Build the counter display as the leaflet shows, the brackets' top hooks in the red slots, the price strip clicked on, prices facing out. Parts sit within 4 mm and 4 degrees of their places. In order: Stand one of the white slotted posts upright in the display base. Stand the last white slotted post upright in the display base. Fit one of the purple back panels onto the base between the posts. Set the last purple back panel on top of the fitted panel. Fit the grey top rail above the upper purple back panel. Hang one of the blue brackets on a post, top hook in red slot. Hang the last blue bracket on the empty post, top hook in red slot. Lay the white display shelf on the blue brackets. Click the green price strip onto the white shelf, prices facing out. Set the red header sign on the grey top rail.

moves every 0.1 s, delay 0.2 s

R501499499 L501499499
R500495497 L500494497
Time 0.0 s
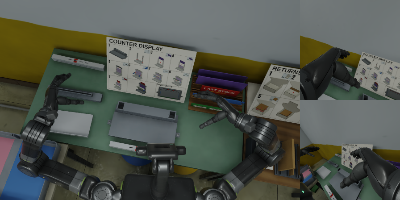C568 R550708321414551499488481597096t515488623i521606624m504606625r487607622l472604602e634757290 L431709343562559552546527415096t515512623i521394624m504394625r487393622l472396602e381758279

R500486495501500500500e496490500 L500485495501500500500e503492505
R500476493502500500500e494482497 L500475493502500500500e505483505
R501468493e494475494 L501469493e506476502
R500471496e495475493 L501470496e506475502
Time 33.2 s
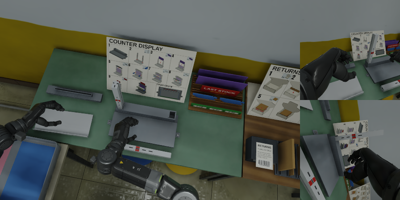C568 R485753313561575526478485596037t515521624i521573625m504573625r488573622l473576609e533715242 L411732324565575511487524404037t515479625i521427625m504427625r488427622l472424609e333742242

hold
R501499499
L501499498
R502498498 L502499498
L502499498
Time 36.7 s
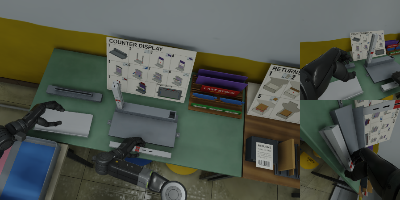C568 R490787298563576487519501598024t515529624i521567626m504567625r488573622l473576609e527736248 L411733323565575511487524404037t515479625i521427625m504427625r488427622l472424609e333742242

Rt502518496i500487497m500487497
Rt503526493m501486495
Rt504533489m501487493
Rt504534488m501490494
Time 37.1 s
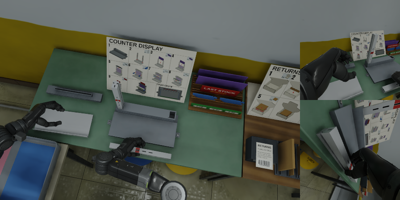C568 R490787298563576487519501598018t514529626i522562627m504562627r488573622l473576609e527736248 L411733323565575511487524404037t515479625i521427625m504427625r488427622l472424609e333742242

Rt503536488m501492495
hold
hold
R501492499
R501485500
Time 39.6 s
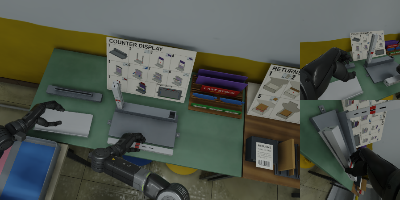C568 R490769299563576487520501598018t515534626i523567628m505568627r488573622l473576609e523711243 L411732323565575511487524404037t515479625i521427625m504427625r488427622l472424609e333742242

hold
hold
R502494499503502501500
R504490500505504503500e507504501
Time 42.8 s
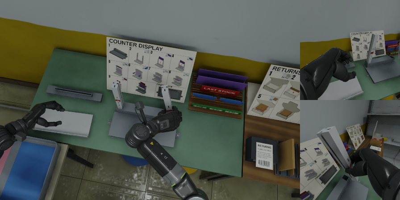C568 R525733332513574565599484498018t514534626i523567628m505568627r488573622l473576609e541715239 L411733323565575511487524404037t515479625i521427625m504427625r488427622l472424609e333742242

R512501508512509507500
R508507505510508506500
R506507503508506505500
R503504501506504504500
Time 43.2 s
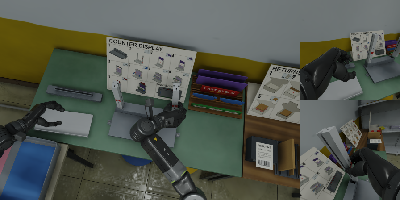C568 R530734336515564575598496483018t514534626i523567628m505568627r488573622l473576609e540717240 L411733323565575510487524404037t515479625i521427625m504427625r488427622l472424609e333742242

R502501499503502502500
hold
hold
hold
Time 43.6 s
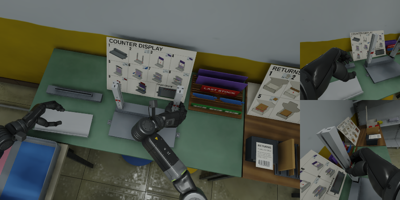C568 R531735337516561578598501479018t514534626i523567628m505568627r488573622l473576609e541719241 L411733323565575510487524404037t515479625i521427625m504427625r488427622l472424609e333742242

R500498499
hold
R500501499500501501500
R500504499500501502500
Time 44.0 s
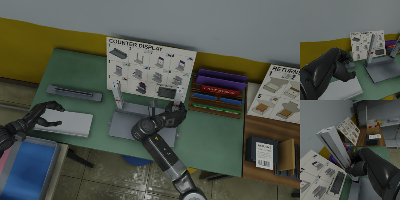C568 R531735337516561577598501479018t514534626i523567628m505568627r488573622l473576609e540719241 L411733323565575511487524404037t515479625i521427625m504427625r488427622l472424609e333742242

R500506499500501502500
R501506498
R501506498
R501506498
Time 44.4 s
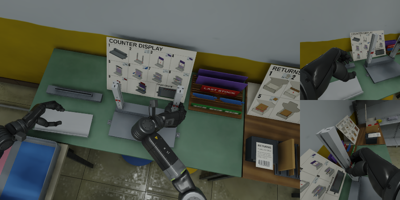C568 R531738338516562577597503478018t514534626i523567628m505568627r488573622l473576609e540721241 L411733323565575510487524404037t515479625i521427625m504427625r488427622l472424609e333742242

hold
R500500498
hold
hold
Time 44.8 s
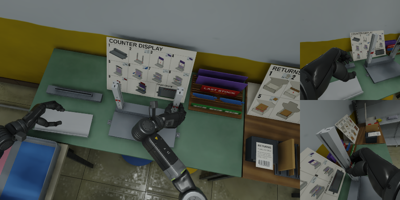C568 R531740338516562577597503478018t514534626i523567628m505568627r488573622l473576609e541722241 L411733323565575511487524404037t515479625i521427625m504427625r488427622l472424609e333742242

hold
hold
hold
R500497498
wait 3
R501506498
R501515498
R502521498
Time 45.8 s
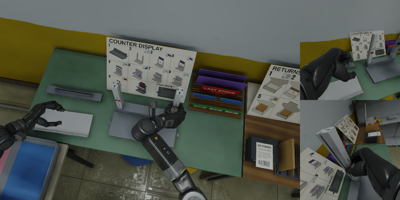C568 R531740338516562577597503478018t514534626i523567628m505568627r488573622l473576609e541722241 L411733323565575511487524404037t515479625i521427625m504427625r488427622l472424609e333742242

R502520498
R501516498501501501500
R500512498
R500505498
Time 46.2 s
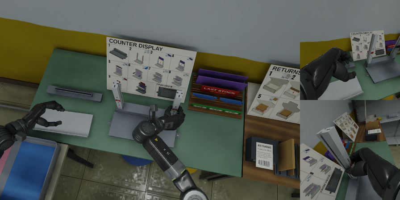C568 R531750337516562577597503477018t514534626i523567628m505568627r488573622l473576609e542728242 L411733324565575510487524404037t515479625i521427625m504427625r488427622l472424609e333742242

hold
R501499498
hold
R501500499t501502498i499488497m500490496
Rt500501499i500496499m500496499
R500499498t500501500i500501500m500501500r500501500l500501500
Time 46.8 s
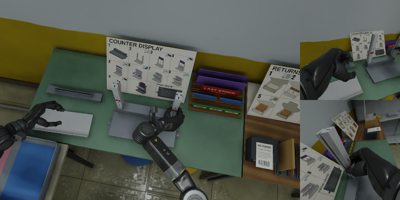C568 R531751337516561577597504477018t514534626i523567628m505568627r488573622l473576609e543729242 L411733323565575511487524404037t515479625i521427625m504427625r488427622l472424609e333742242

Rt500503500i500504500m500504501r500502500l500502500
Rt500501500i500504500m500504500r500503500l500503500
Rt500499500i500503500m500503500r500503500l500503500
Rt500495499i500504499m500504499r500505500l500505500
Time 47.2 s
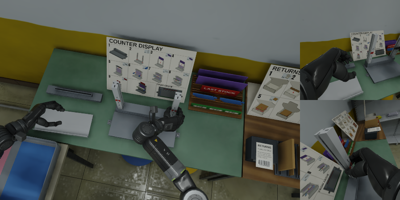C568 R531752337516561577597504477022t514531626i523568627m505569627r488574622l473577609e543729242 L411733323565575510487524404037t515479625i521427625m504427625r488427622l472424609e333742242

Rt501490499i499505499m500507499r500510500l500510500
Rt501489499i499505499m500508499r500511500l500511499
Rt501493499i499501499m499504499r500506500l500506499
Rt500498499i499499499m499499499r500501500l501500500
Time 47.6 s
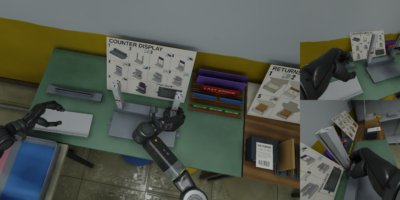C568 R531752337516561577597504477032t514527626i522573627m505575626r488581622l472584609e543729242 L411733323565575510487524404037t515479625i521427625m504427625r488427622l472424609e333742242

R500496495m500496499r500497500l500497501
R499490489i500499500m500496500r500496500l500497501
R498484482m500496500r500496500l499499500
R496480476r500496500l500496500
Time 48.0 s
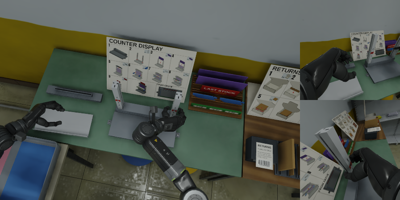C568 R531751337516561577597504477040t515521625i521574625m504577625r488586622l473589609e543729242 L411733323565575510487524404037t515479625i521427625m504427625r488427622l472424609e333742242

R496475475r500496500l500495500e509485493
R496465479r500495500l500495500e504479493
R497456482r500495500l500496500e500475493
R497449483r500495500l500496500
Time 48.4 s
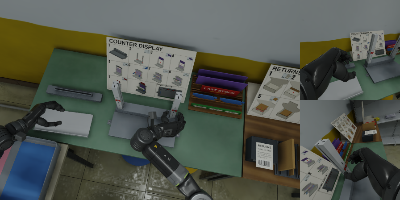C568 R529742327516561578597504477037t515521624i521573626m504573625r488580622l472583610e548722238 L411733323565575511487524404037t515479625i521427625m504427625r488427622l472424609e333742242

R497448482r500496500l500495500
R498446482
R497450482e494473490
R497456483l500499500e493468487
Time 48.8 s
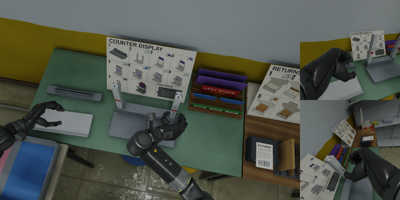C568 R528722321516561577597504477037t515521624i521573626m504573625r488574622l472577609e547711235 L411733323565575511487524404037t515479625i521427625m504427625r488427622l472424609e333742242

R497465484e494470486
R498475484e497475486
R499487487e499483489
R500494493
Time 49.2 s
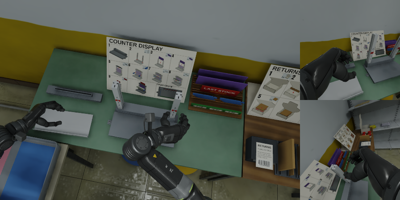C568 R526705314516561577597504477037t515521624i521573626m504573625r488574622l472576609e545699229 L411732323565575511487524404037t515479625i521427625m504427625r488427622l472424609e333742242

R501498497
hold
hold
B502498503
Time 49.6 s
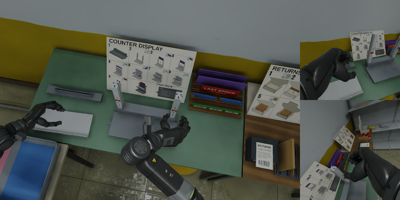C568 R526703312516561577597504477037t515521624i521573626m504573625r488574622l472576609e545697228 L411733324565575510487524404037t515479625i521427625m504427625r488427622l472424609e333742242

B507492514
B516483530
B525474546
B533466558
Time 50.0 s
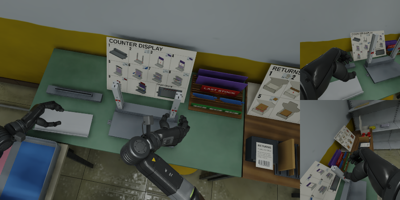C568 R525703313515561578598503478037t515521624i521573626m504573625r488574622l472576609e546697229 L410732323565575512489525404037t515479625i521427625m504427625r488427622l472424609e333742241

B539462567
B541460571
B541460572
B537463567
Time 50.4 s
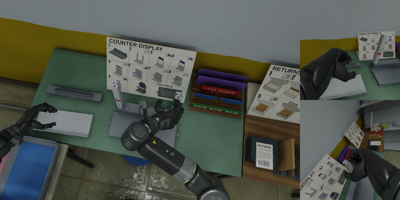C568 R519703330502561579600504494037t515521624i521573626m504573625r488574622l472576609e552697251 L404732322562575522504524403037t515479625i521427625m504427625r488427622l472424609e340742229

B532468558
B525475545
B516483529
B507493513
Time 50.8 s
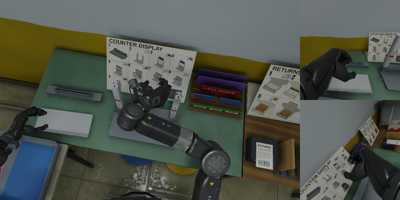C568 R505703351486561578599504515037t515521624i521573626m504573625r488574622l472576609e554697282 L394733319556575534524524406037t515479625i521427625m504427625r488427622l472424609e353742213

hold
hold
hold
hold
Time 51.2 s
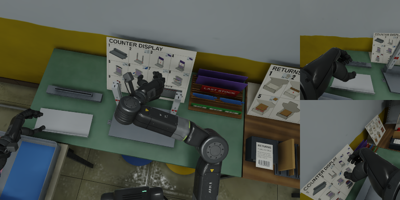C568 R501703354483561577598504519037t515521624i521573626m504573625r488574622l472576609e554697285 L392732317555575536528525407037t515479625i521427625m504427625r488427622l472424609e354743211

hold
hold
hold
hold
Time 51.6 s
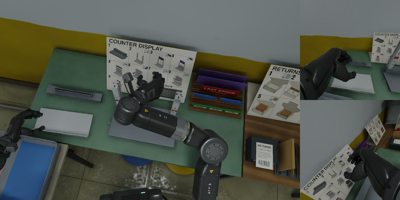C568 R502703354483561577598504519037t515521624i521573626m504573625r488574622l472576609e554697285 L393733318555575536528524407037t515479625i521427625m504427625r488427622l472424609e354742212

R511498502500497499500t500505500i500494500m500495500r500494500l500495500e511497497
R523498505500494498500m500490500l500490500e525494493
R536502508500491497500t500505500i500494500m500495500r500494500l500495500e540500493
R543508510501489497500t500505500i500494500m500495500r500494500l500495500e548509494
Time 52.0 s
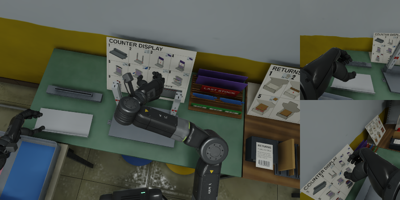C568 R503703355482561577598503520035t515522624i521571626m504571625r488572622l472574609e555697285 L392733318555575536528524407037t515479625i521427625m504427625r488427622l472424609e354742212

R550515513501487496500t500504500e557518492
R552517514500486495500t501504499i500497499m500499500 L501499500
R554518514500485495500t502517495i499491497m500495498
R555520514501485495500t500503500i500498500m500499500
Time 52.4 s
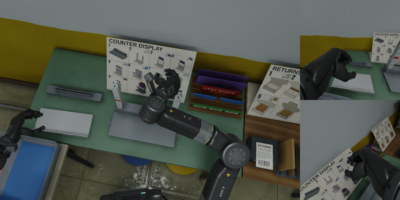C568 R522708360473562573593497537019t515529624i521563626m504563625r488563622l472566610e581702280 L393733318555575536528524407037t515479625i521427625m504427625r488427622l472424609e354742212

R555521513501485495500t501510497i500495499m500497499
R554521513501485495500t499493502i500505501m500502501
R554523514500485495500
R553524514500485495500t499492502i500505501e532525476
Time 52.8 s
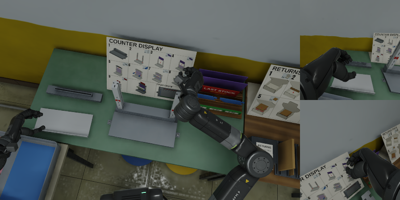C568 R541715365463564568584491554007t516537623i521558624m504561625r488563622l472565610e598712274 L393733318555575536528524407037t515479625i521427625m504427625r488427622l472424609e354742212

R553524514501485495500e527522476
R552525514501486496500e522519478
R552527514501485496500e516518484
R550527514500485495500e511518489
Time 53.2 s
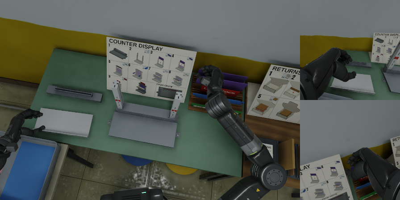C568 R565727371453567557567485572017t515531624i521563625m504563625r488563622l472565610e614725262 L393733318555575536528524407037t515479625i521427625m504427625r488427622l472424609e354742212

R550529513501485495500e507518495
R546530513501486495500e502517501
R539528511501487495500e499515503
R532528508501489496500
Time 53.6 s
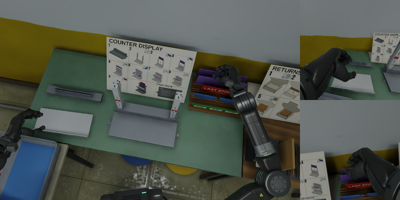C568 R583738376447570548551481584017t515531624i521563625m504563625r488563622l472565610e617730259 L393733318555575536528524407037t515479625i521427625m504427625r488427622l472424609e354742212

R521525505501491497500
R512517503501494497500
R505509501500497498500
hold
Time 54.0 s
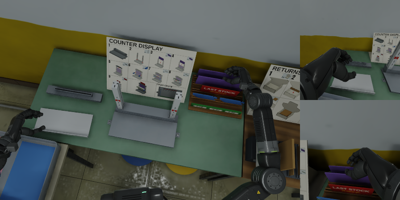C568 R597750380444572540535478591017t515531624i521563625m504563625r488563622l472565610e616737262 L393732318555575536528524407037t515479625i521427625m504427625r488427622l472424609e354743212

R500499499
hold
hold
hold
